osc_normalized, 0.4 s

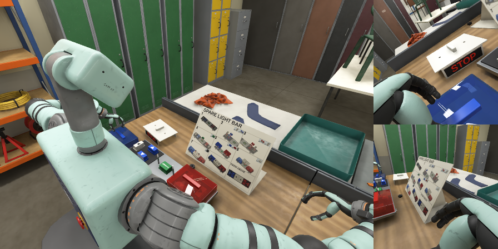R 440 -451 215, -45 54 -71, 76 64 0, 49, tips 12 8 105, 18 70 106, 3 70 105. L 311 576 103, -1 -28 -96, -100 5 0, 46, tips 13 -10 104, 18 -68 105, 4 -68 105. Base. Camera -92 -409 806, 59 57 -57, 69 -72 -1

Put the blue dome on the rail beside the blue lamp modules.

[0.000, 0.000, 0.000, 0.000, 0.000, 0.000, -0.22, 0.000, 0.000, 0.000, 0.000, 0.000, 0.000, 0.000, 0.000, 0.000, -0.002, 0.029, -0.001, -0.003, -0.006, 0.008, -0.13, 0.000, 0.000, 0.000, 0.000, 0.000, 0.000, 0.000, 0.000, 0.000, 0.000, 0.000, 0.000]
